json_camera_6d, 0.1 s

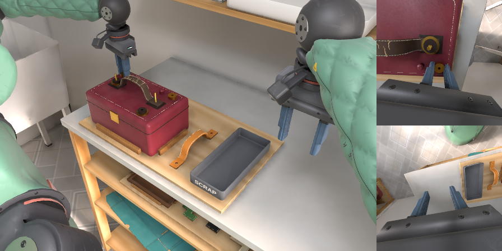R 196 25 599, 1 78 62, -77 -40 50, 50. L -209 -174 1108, 1 78 63, -65 -47 59, 23. Camera 708, -1 -78 -63
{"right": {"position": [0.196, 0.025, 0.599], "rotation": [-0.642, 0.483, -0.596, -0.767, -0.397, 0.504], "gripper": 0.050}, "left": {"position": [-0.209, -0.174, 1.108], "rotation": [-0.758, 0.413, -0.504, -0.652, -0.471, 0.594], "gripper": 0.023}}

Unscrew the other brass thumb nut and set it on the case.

{"right": {"position": [0.196, 0.025, 0.599], "rotation": [-0.642, 0.483, -0.596, -0.767, -0.397, 0.504], "gripper": 0.050}, "left": {"position": [-0.209, -0.174, 1.108], "rotation": [-0.759, 0.412, -0.504, -0.651, -0.471, 0.595], "gripper": 0.035}}
